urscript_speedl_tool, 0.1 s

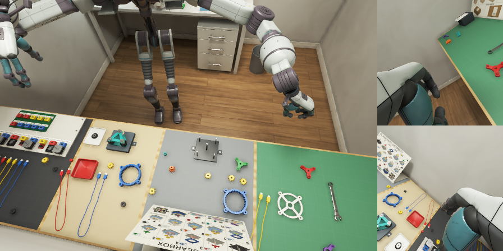R -634 513 584, 0 100 0, 3 0 -100, 119, tips 21 -14 152, 30 130 154, 6 130 155. L 490 832 545, 2 100 1, -99 2 14, 11, tips 24 -36 133, 26 -80 135, 8 -54 93. Base. Camera 984, -4 85 52, 100 4 0

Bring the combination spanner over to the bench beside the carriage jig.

speedl(in_tool([0.000, 0.000, 0.000, 0.00, 0.00, 0.00]), a=5) # right
rq_move(0) # right
set_thumb([0.000, 0.000, 0.000]) # right
set_index([0.000, 0.000, 0.000]) # right
set_middle([0.000, 0.000, 0.000]) # right
speedl(in_tool([-0.016, -0.196, 0.077, 0.01, -0.05, -0.41]), a=5) # left
rq_move(231) # left
set_thumb([0.000, 0.000, 0.000]) # left
set_index([0.000, 0.000, 0.000]) # left
set_middle([0.000, 0.000, 0.000]) # left
set_base([0.000, 0.000, 0.00])
